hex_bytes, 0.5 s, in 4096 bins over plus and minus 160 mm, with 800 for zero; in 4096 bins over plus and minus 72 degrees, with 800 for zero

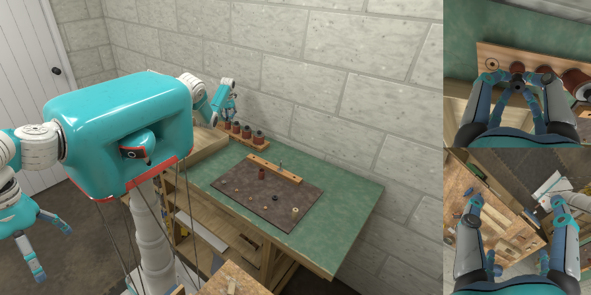R -369 447 303, -5 100 -7, 68 9 73, 126, tips 0 -73 123, 72 0 123, 0 72 123, -72 0 123. L 31 795 1446, 1 100 0, 97 -1 23, 30, tips 0 22 124, 22 0 123, 0 -22 123, -22 0 124. Base. Camera 901, -1 58 82, 100 1 0

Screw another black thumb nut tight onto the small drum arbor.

8008008008008008000008008008008008008008008008008008008007FA80380F800800800EFA8007C68017A78008028008197FB8218007F5800800800
